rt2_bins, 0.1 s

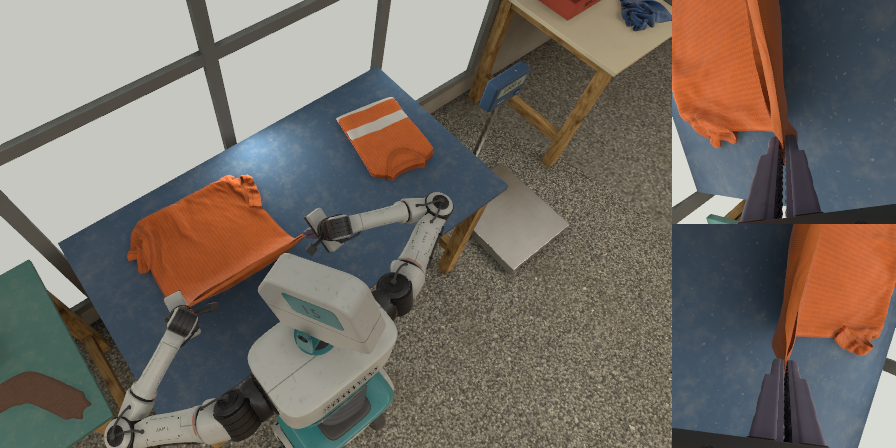R 421 -233 222, 52 4 -85, 85 6 52, 3. L 455 212 196, 51 -7 -86, -85 11 -52, 4. Base. Camera -229 217 1684, 37 -32 -87, -62 -79 3

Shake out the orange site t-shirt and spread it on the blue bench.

0 124 128 123 128 132 127 254 124 128 123 129 132 129 247 128 128 128
